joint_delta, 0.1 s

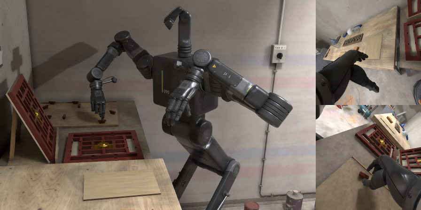R joints 50 117 -76 131 130 -40 -74, 219 -367 896, 0 0 -100, 46 89 0, 16, tips 15 25 125, 15 69 125, 6 43 74, -10 40 66, -21 40 60. L joints 78 69 -39 142 80 -103 64, 336 254 1082, 0 0 -100, -100 0 0, 96, tips 15 12 123, 21 -106 124, 4 -106 125, -13 -107 122, -28 -104 102. Torso joints 275. Base. Camera 1240 1021 1497, -69 -66 -30, -70 72 2

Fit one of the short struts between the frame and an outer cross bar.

R498496503499497501505501t500500500i499501500m500500500r500500500l500500500 B500500500
